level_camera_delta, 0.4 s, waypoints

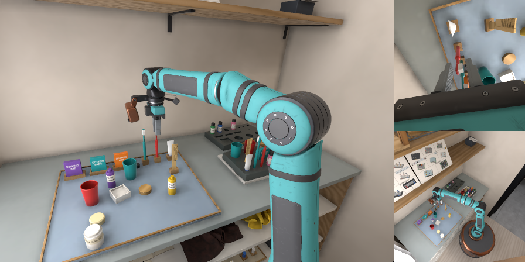R -154 387 818, 0 100 0, 41 0 -91, 28. Camera 557, 2 42 91, 100 -5 0

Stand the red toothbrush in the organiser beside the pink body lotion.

R500496500500500500482
